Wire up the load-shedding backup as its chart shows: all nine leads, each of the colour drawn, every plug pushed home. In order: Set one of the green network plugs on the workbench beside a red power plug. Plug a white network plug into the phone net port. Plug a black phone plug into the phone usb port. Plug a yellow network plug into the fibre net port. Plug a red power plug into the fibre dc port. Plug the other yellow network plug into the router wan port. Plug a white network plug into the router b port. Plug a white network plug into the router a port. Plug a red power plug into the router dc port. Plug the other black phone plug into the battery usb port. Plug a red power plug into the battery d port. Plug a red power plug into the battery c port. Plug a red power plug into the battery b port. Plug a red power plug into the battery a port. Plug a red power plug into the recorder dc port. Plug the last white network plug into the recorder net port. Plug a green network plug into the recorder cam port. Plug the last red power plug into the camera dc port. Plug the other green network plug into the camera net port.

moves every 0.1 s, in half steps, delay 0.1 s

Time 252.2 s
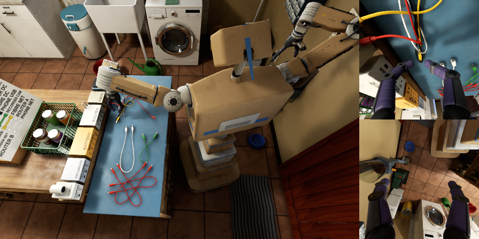C561 R650702462500600500403500476126t500426646i500574647e677625414 L393750406491596472595500470022t500520646i500481646e419653386

L494500468504500498500
L487504446508502497500t500496499i500506498
L483512435508502497500t500501500i500500501
L486530443508502497500t500496499i500506499e490526438
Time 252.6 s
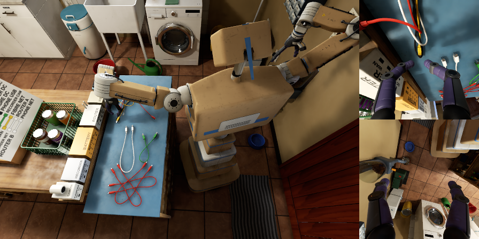C561 R650702462500600500403500476126t500426646i500574647e677625414 L390751398493597476595500469018t500518645i500483646e417654377

L493546459506502500500t500501500i500499500e493528465
L497552479503500500500t500495499i500506498e494532489
L501548496t500501501i500498501e495526512
L505532507
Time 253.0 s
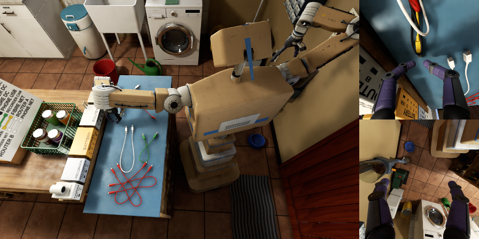C561 R650702462500600500403500476126t500426646i500574647e677624414 L389761392494598479595499468014t500516645i500486645e416661368

L508514515
L507502514
Li500499500
hold
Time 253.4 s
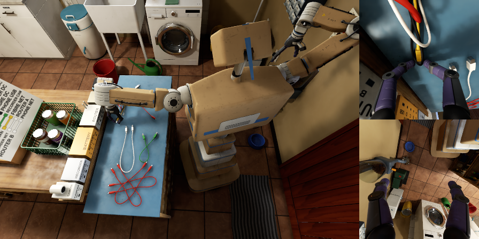C561 R650702462500600500403500476126t500426646i500574647e677624414 L389765394494598479595500468017t500518646i500484646e415662372

Lt500495500i500504500
hold
Lt500495500i500505500
Lt500495500i500505500
Lt500495500i500505500
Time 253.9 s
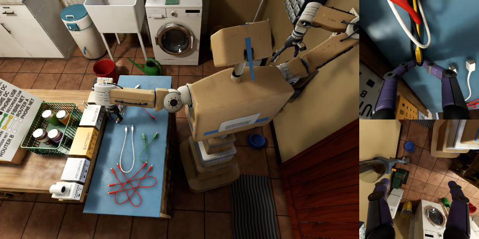C561 R650702462500600500403500476126t500426646i500574647e677624414 L390765394494598479595499468010t500513646i500487646e415662372

Lt500495500i500505500
Lt500497499i500504499
Lt500493496i500511495
Lt500488494i500518491
